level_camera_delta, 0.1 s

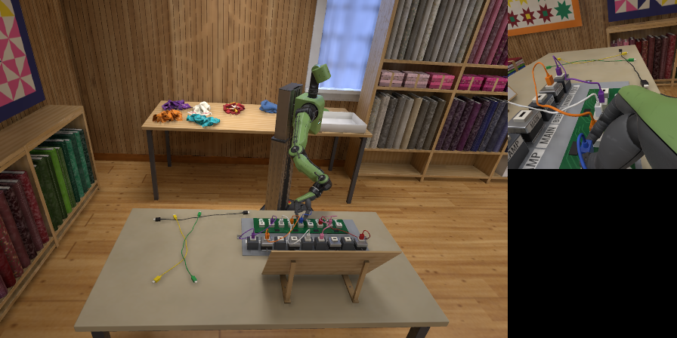R 282 901 1196, -8 75 -66, -100 -5 6, 5, tips 15 31 124, 16 59 126, 7 45 63, -10 43 56. Base. Camera 1801, 3 47 88, 100 -6 0

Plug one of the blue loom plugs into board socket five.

R503503503500500500495t502518495i503481493m500500500r500499500 B500500500
